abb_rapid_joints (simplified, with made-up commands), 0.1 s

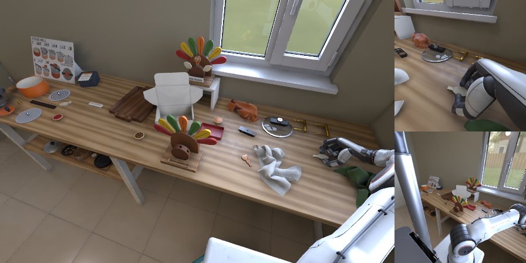R joints 40 67 56 37 72 -88, 732 -289 825, -2 50 -86, 99 11 5, 13, tips 25 40 155, 25 89 157, 9 61 96, -14 57 86, -30 57 78. Torso joints 532. Base. Camera 19 177 1600, 66 19 -72, 28 -96 0
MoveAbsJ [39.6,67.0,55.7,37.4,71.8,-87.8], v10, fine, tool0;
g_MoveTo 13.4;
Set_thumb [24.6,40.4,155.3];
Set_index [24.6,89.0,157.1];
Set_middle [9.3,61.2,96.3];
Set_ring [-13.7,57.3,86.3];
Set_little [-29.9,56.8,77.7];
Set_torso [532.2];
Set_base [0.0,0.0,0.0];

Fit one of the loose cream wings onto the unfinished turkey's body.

MoveAbsJ [39.5,66.7,56.5,37.7,71.5,-88.0], v40, fine, tool0;
g_MoveTo 0.0;
Set_thumb [25.4,55.2,149.8];
Set_index [26.9,75.0,150.7];
Set_middle [9.3,61.2,92.3];
Set_ring [-13.7,58.3,82.3];
Set_little [-30.0,57.6,75.4];
Set_base [-0.2,0.0,0.0];
